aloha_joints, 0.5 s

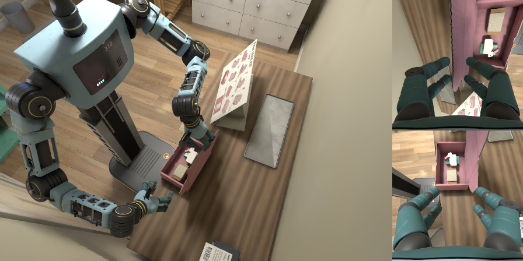R joints 14 38 -10 96 79 -92 16, 455 -215 243, 1 64 -77, 100 0 2, 60, tips 18 -38 131, 19 38 131, -19 38 131, -19 -39 131. L joints 54 18 -65 100 38 -99 67, 494 24 284, 33 0 -94, -94 -1 -33, 26, tips 19 22 130, 19 -21 130, -19 -20 130, -19 20 130. Torso joints 884. Base. Camera 668 -311 1113, -24 40 -89, 85 53 0
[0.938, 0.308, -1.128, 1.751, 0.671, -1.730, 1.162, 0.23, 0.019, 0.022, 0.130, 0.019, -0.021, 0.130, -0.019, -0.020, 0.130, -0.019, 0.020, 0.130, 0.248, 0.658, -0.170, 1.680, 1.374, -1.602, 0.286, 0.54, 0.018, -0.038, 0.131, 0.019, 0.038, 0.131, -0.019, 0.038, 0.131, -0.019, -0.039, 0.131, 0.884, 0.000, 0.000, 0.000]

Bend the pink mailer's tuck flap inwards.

[0.912, 0.308, -1.147, 1.700, 0.640, -1.662, 1.141, 0.12, 0.019, 0.014, 0.131, 0.019, -0.015, 0.131, -0.019, -0.014, 0.131, -0.019, 0.014, 0.131, 0.249, 0.658, -0.171, 1.680, 1.374, -1.603, 0.286, 0.54, 0.018, -0.039, 0.131, 0.019, 0.038, 0.131, -0.019, 0.039, 0.131, -0.019, -0.039, 0.131, 0.884, 0.000, 0.000, 0.000]
